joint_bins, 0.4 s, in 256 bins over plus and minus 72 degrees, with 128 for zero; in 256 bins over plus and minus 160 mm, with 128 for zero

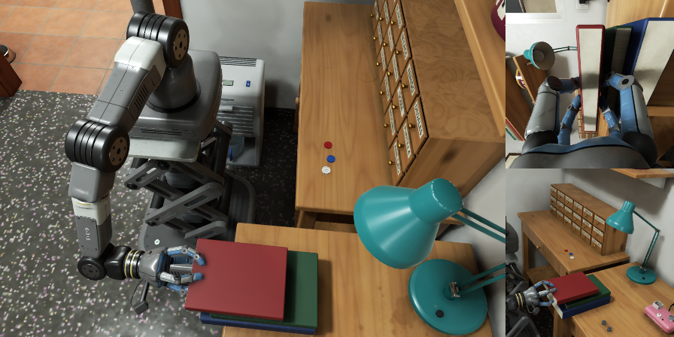R joints 103 91 63 -100 -96 -109, 155 -419 96, 100 -2 3, 3 71 -71, 31, tips 0 -20 122, 24 0 122, 0 24 122, -21 0 121. Torso joints 247. Camera 293 -665 883, -6 55 -83, 100 10 0

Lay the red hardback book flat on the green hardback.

128 133 123 128 128 128 32 128 124 130 134 129 132 128 133 131 123 129 132 128
